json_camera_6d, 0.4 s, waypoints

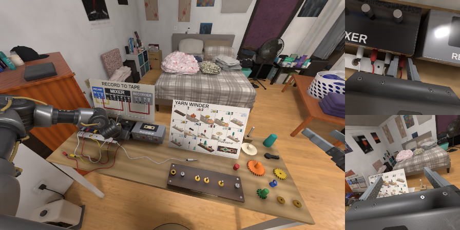R 472 59 375, -11 -60 79, 98 7 19, 110. L -305 138 776, -1 33 94, 97 24 -8, 23. Base. Camera 1441, 0 -75 -66
{"right": {"position": [0.472, 0.059, 0.375], "rotation": [0.169, -0.797, -0.580, 0.979, 0.068, 0.192], "gripper": 0.110}, "left": {"position": [-0.305, 0.138, 0.776], "rotation": [0.247, -0.913, 0.325, 0.969, 0.235, -0.076], "gripper": 0.023}, "base": [0.000, 0.000, 0.000]}

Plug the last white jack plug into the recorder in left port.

{"right": {"position": [0.471, 0.059, 0.375], "rotation": [0.169, -0.796, -0.582, 0.979, 0.068, 0.192], "gripper": 0.110}, "left": {"position": [-0.306, 0.138, 0.775], "rotation": [0.248, -0.914, 0.322, 0.969, 0.236, -0.076], "gripper": 0.023}, "base": [0.000, 0.000, 0.000]}
